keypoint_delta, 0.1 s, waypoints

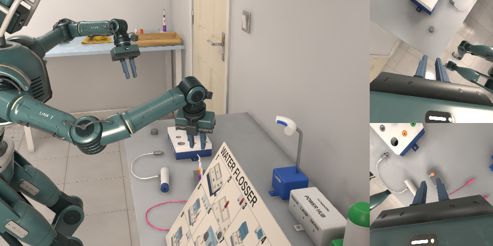R 32 560 1119, 8 95 31, 96 1 -29, 25. L -229 487 1618, 24 89 -38, -84 0 -54, 21. Base. Camera 696, -1 40 92, 100 1 0

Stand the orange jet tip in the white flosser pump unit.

R503513503503500500503499500 L500500500499499500499499499 B500500500
